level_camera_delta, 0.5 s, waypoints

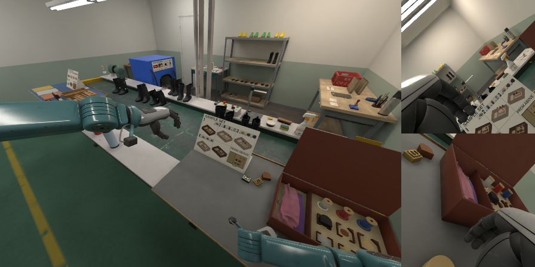R 244 681 168, 5 100 2, 94 -5 34, 68, tips 15 5 125, 22 88 125, 4 88 125. L -108 289 399, 28 91 31, -62 42 -66, 41, tips 15 -19 124, 21 -75 125, 4 -75 125. Base. Head 0 37. Camera 763, 0 60 80, 100 0 0

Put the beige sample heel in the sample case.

R495553504501500500499t500501500i500499500m500499500 L500500500500500500501t500499500i500501500m500500500 B500500500 E500500
